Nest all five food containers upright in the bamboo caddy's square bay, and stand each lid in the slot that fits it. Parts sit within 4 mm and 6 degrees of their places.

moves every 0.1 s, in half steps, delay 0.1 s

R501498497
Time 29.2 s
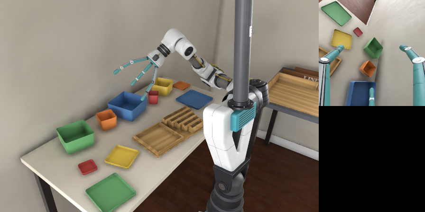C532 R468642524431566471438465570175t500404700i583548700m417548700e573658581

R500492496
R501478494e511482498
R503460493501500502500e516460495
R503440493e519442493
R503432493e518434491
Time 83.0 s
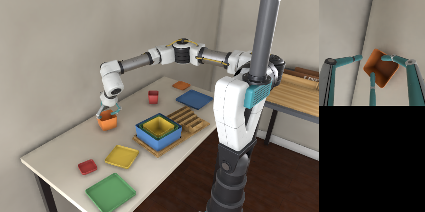C532 R430690541470581551541559431062t500462700i531521700m470521699e529607543

R500456496i516503501m484502501e504472502
R501468497i516502501m483502501
R501482497m483501501
Ri517502500m482501501
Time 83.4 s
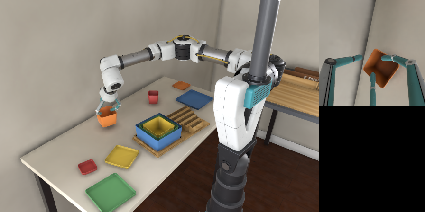C532 R430684541470581551541559431062t500462700i531521700m470521699e529603543

Ri518502500m481501501
Ri519501500m481501501
Ri519501501m481501501
Ri520501501m480501501
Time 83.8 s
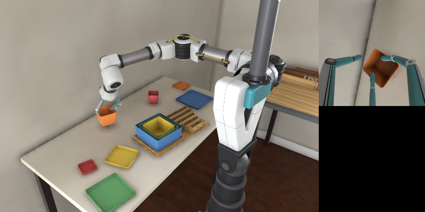C532 R430683541470581551541559431061t500462700i530520699m469520699e529603543

Ri521502501
R504488495m479501501
R509474492500498500500i522502501m478501501
R525458487i523502501
R549446476500496500500m477502501
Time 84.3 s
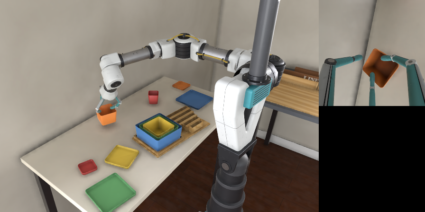C532 R431681541470581551542559431060t500462700i530520699m469519699e530602544

R577442468500494500500i524502501
R600442456500490500500i525502501m476502501
R614446451500490500500m475502501
R622450446500488500500i526502501
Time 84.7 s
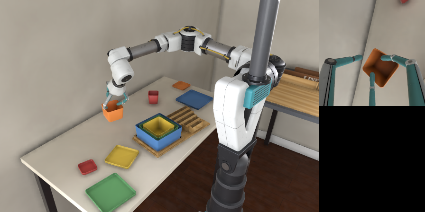C532 R442672536467581549544559432060t500462700i530519699m470519699e535596550

R627454446501488497500m474502501
R628460444501488497500i527502502m473502501
R628466444501488497500e553460535
R630470443499488498500i528503502m472503501
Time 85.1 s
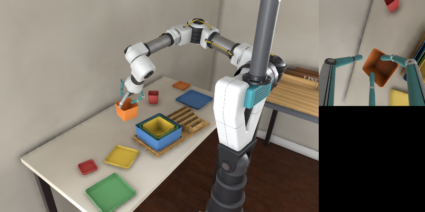C532 R464665526463580547549560436060t500462700i530518700m470518699e547587559

R630474443499488498500i529503501
R631480441499488498500i529504500m471504501
R630492443501490497500i530504500
R627508443501492497500m470504501
